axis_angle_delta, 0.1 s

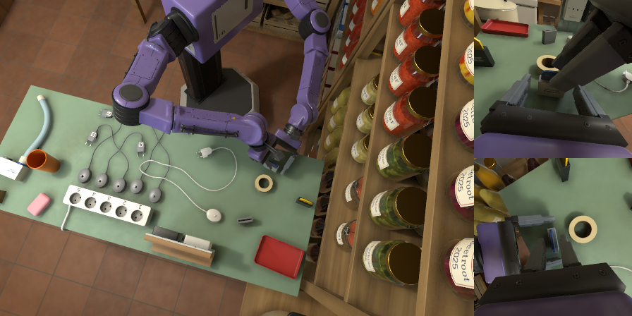R 560 -261 66, 42 8 -90, 17 -99 0, 30. L 567 -255 28, 15 -90 -40, -99 -17 0, 84. Base. Camera 658 -538 1057, -19 20 -96, 72 69 0

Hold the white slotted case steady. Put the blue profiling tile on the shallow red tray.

right position: 0.0 0.0 0.0
left position: 0.0 0.0 0.0; gripper: 4.4
base: 0.0 0.0 0.0
